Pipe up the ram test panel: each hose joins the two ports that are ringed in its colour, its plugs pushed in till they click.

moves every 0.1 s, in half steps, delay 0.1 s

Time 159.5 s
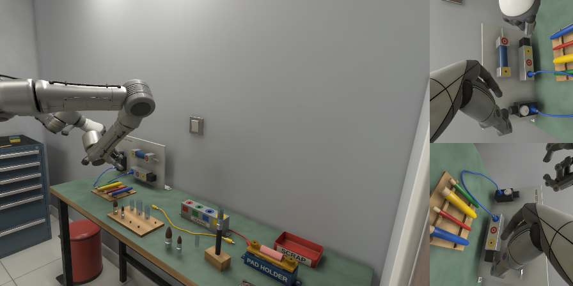C513 R393600542560574532456498590013t516530622i518572624m507547580r489544571e433511464 L351580575491574566401500486013t516470622i518429623m507453580r490456571e255537582

R564426452499536488500e506442472
R561428455501534490500e505444471
R549442465500528493500e504458473
R534460475500520493500e500472486
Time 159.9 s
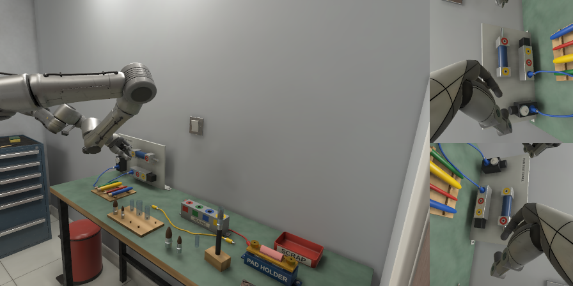C513 R407585532571569515479499598014t516530622i518572624m507547580r489544571e436499456 L351580575491574566401500486013t516470622i518429623m507453580r490456571e255537582

R517478486499512496500
hold
hold
hold
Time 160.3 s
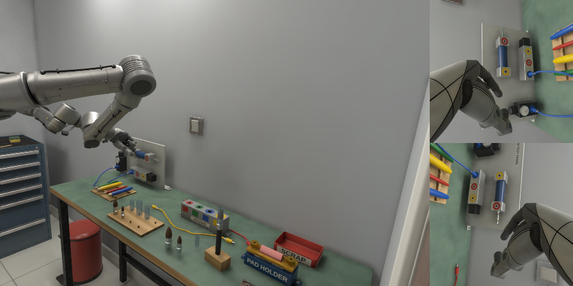C513 R412580528573567508489500599014t516530622i518572624m507547580r489544571e436495454 L351580575491574566401500486013t516470622i518429623m507453580r490456571e255537582

hold
B499495500
B499486500
B498476500
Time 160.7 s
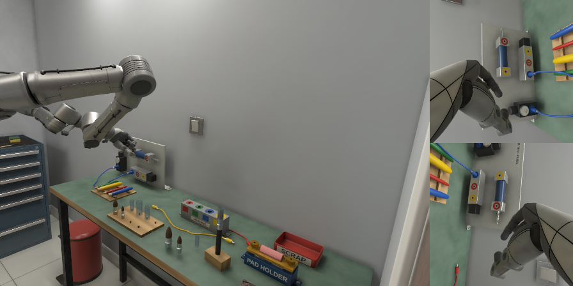C513 R412580528574567508489500599014t516530622i518572624m507547580r489544571e436495454 L352580575491574566401500486013t516470622i518429623m507453580r490456571e256537582

R507500493 B497467501
B495458501
B494450501
B494444500
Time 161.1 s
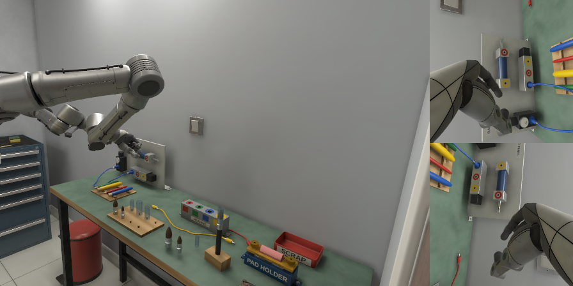C513 R422580519574567508489500599014t516530622i518572624m507547580r489544571e446495444 L361580566491574566401500486013t516470622i518429623m507453580r490456571e265537573

B494439501
B493435501
B493432501
B493431501
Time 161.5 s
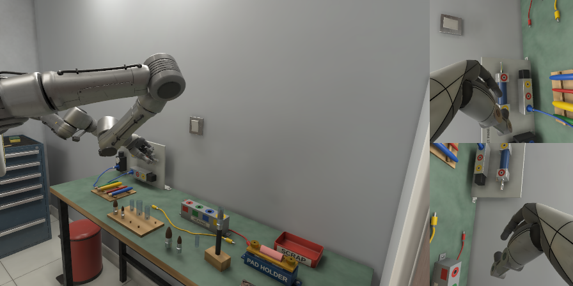C513 R440580502574567508488500599014t516530622i518572624m507547580r489544571e465495427 L379580548490574566401500485013t516470622i518429623m507453580r490456571e283537554

B493432501
B493434501
B493437500
B494442501
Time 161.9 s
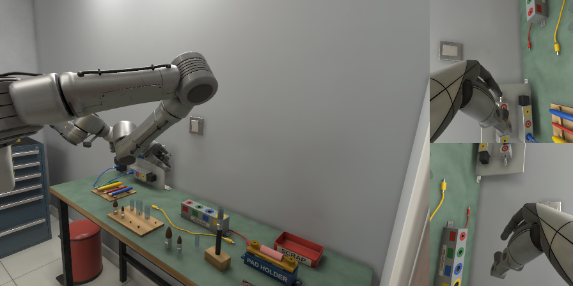C513 R462580481574567509488500599014t516530622i518572624m507547580r489544571e486495407 L401580527490574566401500485013t516470622i518429623m507453580r490456571e304537534

B495448501
B495454501
B496463500
B497472500
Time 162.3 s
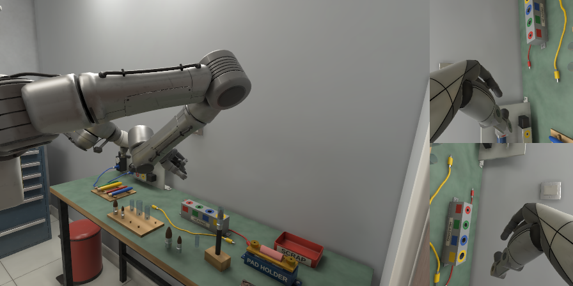C513 R479580465573567509488500599014t516530622i518572624m507547580r489544571e503495392 L418580511490574566401500485013t516470622i518429623m507453580r490456571e321537518

B498482500
B499492500
hold
hold
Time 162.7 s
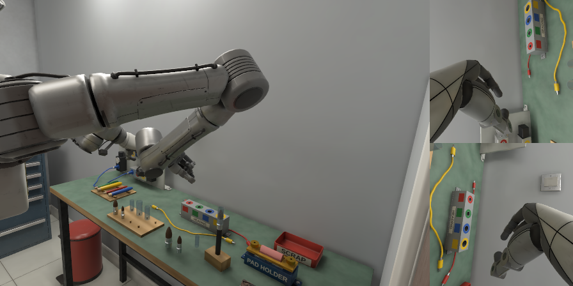C513 R485580459573567509488500599014t516530622i518572624m507547580r489544571e509495386 L424579505490574566401500485013t516470622i518429623m507453580r490456571e327537512

hold
hold
hold
R505502497501504502500 L503502498500498500500
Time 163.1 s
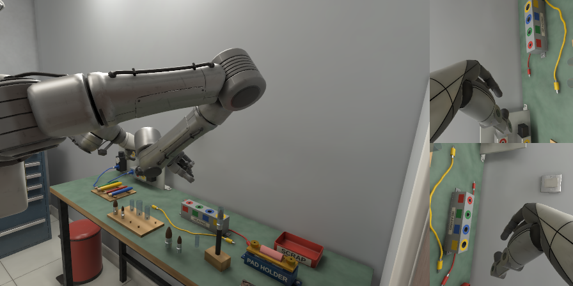C513 R484580460574567509488500599014t516530622i518572624m507547580r489544571e509495386 L423580506490574566401500485013t516470622i518429623m507453580r490456571e327537512

R509506499502510503500 L504506502500494500500
R517514501503518505500 L506514506502488499500
R526520500506524508500 L509520506502482499500
R533524500508530512500 L514526507502478499500
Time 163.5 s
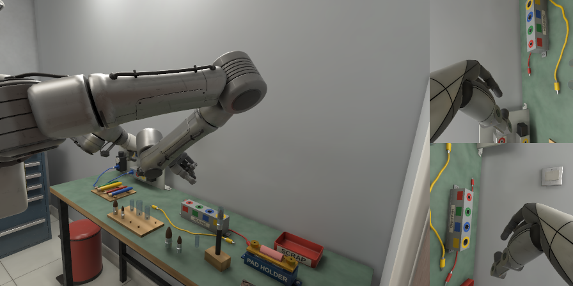C513 R487581460572569504495499600014t516530622i518572624m507547580r489544571e509497386 L424581507487574566402500480013t516470622i518429623m507453580r490456571e329539512

R538526499509534511500e505526504 L517526508502476499500
R538528499509534511500e503528505 L518528509502476499500
R539528501508534512500e504528502 L518528509502476499500
R539528501508534512500e502526503 L516528509501476497500
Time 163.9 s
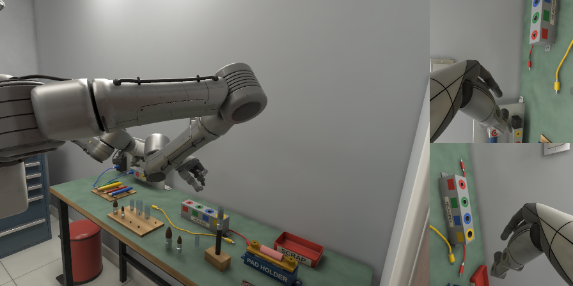C513 R494588460566575492520493598014t516530622i518572624m507547580r489544571e510503386 L427588509476574563407501463013t516470622i518429623m507453580r490456571e338545510

R538528499508536512500e504524502 L516528509501476497500
R539526498509536511500e501530504 L517530511502476499500
R539526498509536511500e503530501 L517530511502476499500
R540528500508534512500e501530502 L517528511502474499500
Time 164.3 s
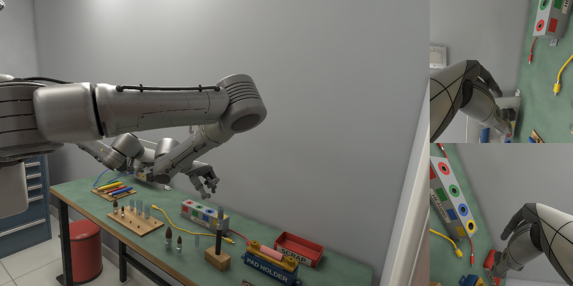C513 R503594459555581480545491589014t516530622i518572624m507547580r489544571e511508387 L431594511466574558415502447013t516470622i518429623m507453580r490456571e347551507

R540528500508534512500e503524501 L517528511503474498500
R539528498509534511500e501526502 L517528511503476498500
R539528498509536511500e501530502 L515528512502478499500
R539528498508534512500e499528503 L515530512501476497500
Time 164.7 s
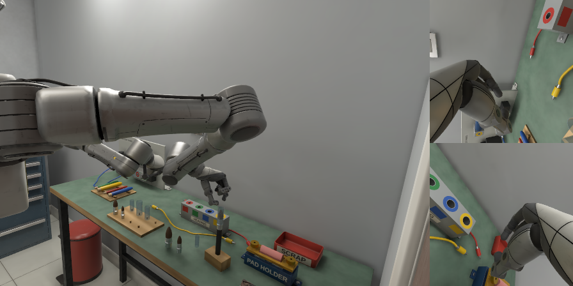C513 R511601459541587473568491573014t516530622i518572624m507547580r489544571e511514386 L434601514456574551427504432013t516470622i518429623m507453580r490456571e356557502

R538528499508532512500e499526506 L515532512501476497500
R531540499508528509500e496534508 L511540509502482499500e521510484
R522550497506522506500 L507548507502486499500e525522476
R512556497504512502500 L504556502502490499500e517532475
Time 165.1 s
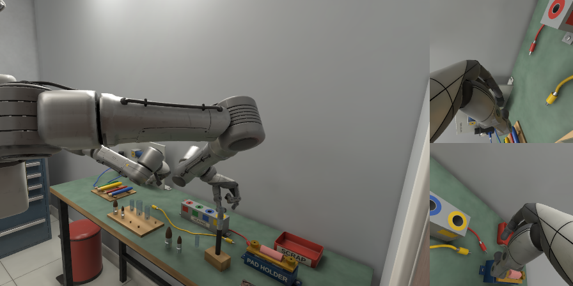C513 R519609459526592470584494554014t516530622i518572624m507547580r489544571e511519387 L437609516449574543439505421013t516470622i518429623m507453580r490456571e363561498

R504556499501506502500 L500558500e510530479
R499546498 L499546498e506520487
R497528499502500499500 L497530499
L497512499
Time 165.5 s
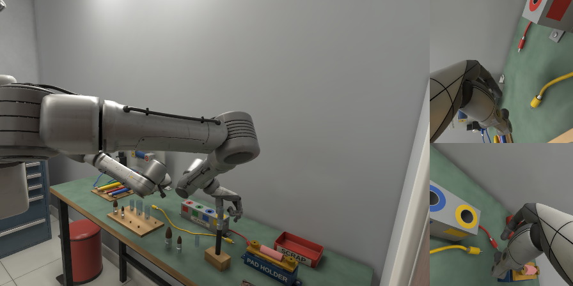C513 R521621459522592469588496548014t516530622i518572624m507547580r489544571e510528389 L438621517447574541443505418013t516470622i518429623m507453580r490456571e365567494

R497500499 L497502499
hold
hold
R497498499
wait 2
R496496501
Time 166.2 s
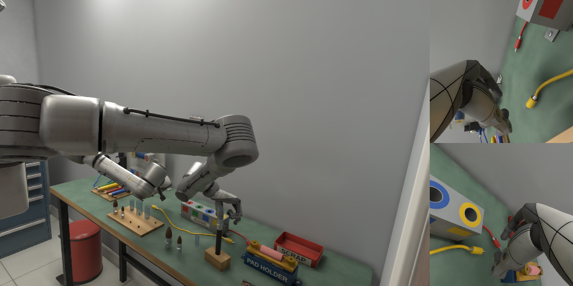C513 R521623459522593470587495548014t516530622i518572624m507547580r489544571e510529389 L438623517447574542443505418013t516470622i518429623m507453580r490456571e365567493

hold
hold
hold
R497506499
R497514499
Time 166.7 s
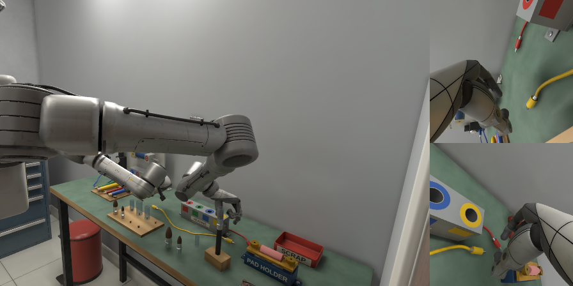C513 R521623459522593470587495548014t516530622i518572624m507547580r489544571e510529389 L438622517447574542443505418013t516470622i518429623m507453580r490456571e365567493

R499528498
R499538498
R496544498
R497544499
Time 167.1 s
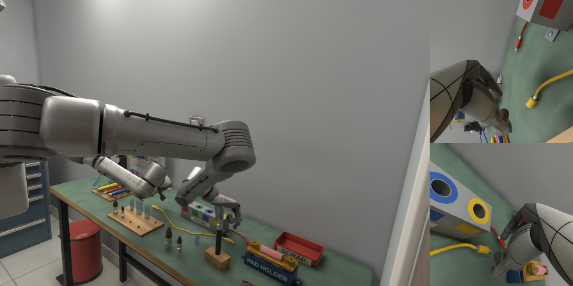C513 R521629459522593469587495548014t516530622i518572624m507547580r489544571e508533390 L438622517447574542443505418013t516470622i518429623m507453580r490456571e365567493

R499538498e487526513
R497528499
R496520498
R496516498
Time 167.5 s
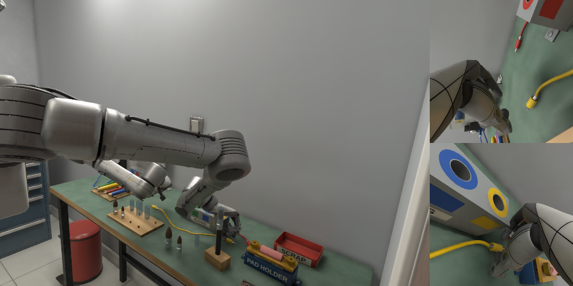C513 R521637459522593469587495548014t516530622i518572624m507547580r489544571e506539391 L438622517447574542443505418013t516470622i518429623m507453580r490456571e365567493

R499510498
R499504498
R497502499
Rt500501500i500498500
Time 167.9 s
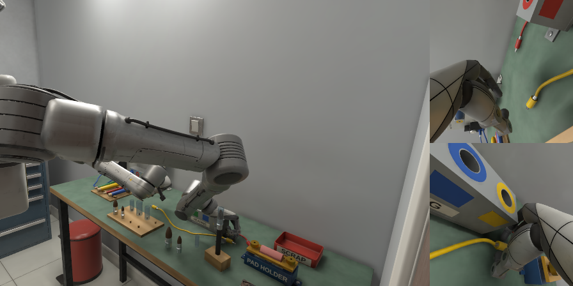C513 R521640459522593470587495548014t516530622i518572624m507547580r489544571e506541392 L438622517447574542443505418013t516470622i518429623m507453580r490456571e365567493

Rt501504500i501495500
Rt501504501
Ri501495500
Rt500504500i500495500
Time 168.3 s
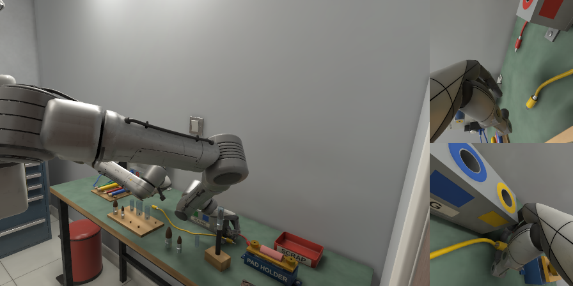C513 R521640459522593470587495548010t517532622i518568624m507547580r489544571e506541392 L438622517447574542443505418013t516470622i518429623m507453580r490456571e365567493

Rt501504500i500495500
Rt501504500i501495500
Rt500502500i501497499
Rt501508497i502491495m500500497r500500497
